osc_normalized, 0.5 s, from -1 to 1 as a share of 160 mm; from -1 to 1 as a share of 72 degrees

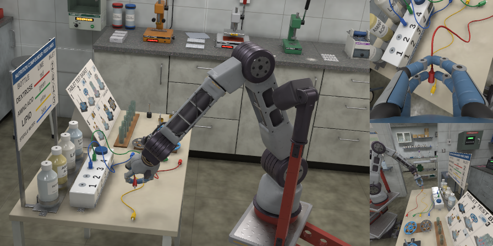R 755 259 130, 55 -32 -78, -68 -71 -19, 0, tips 19 -3 146, 18 7 147, -18 13 145, -18 -13 145. Base. Camera -1 1514 1025, 38 -82 -42, -89 -45 7

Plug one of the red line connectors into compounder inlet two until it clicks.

[0.545, -0.042, 0.125, -0.217, -0.253, 0.173, 1.00, 0.000, 0.000, 0.000, 0.000, 0.000, 0.000, 0.000, 0.000, 0.000, 0.000, 0.000, 0.000, 0.000, 0.000, 0.000]
